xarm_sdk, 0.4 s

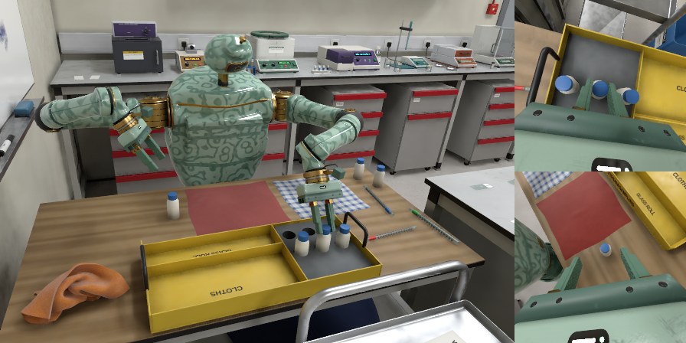R 396 -260 985, 19 54 -82, 94 -35 -1, 71. L 718 133 895, 57 0 -82, 1 -100 0, 26. Base. Camera 1433 -330 1462, -84 31 -44, 32 95 5
right.set_servo_cartesian([396.3, -260.4, 985.2, -179.5, -34.9, 69.4])
right.set_gripper_position(549)
left.set_servo_cartesian([717.5, 133.2, 895.3, 179.7, -34.7, 0.7])
left.set_gripper_position(204)
base.move(0.0, 0.0, 0.0)

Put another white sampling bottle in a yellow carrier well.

right.set_servo_cartesian([396.2, -260.4, 985.3, -179.5, -34.9, 69.4])
left.set_servo_cartesian([717.3, 132.5, 884.6, 179.8, -34.7, 0.6])
left.set_gripper_position(181)
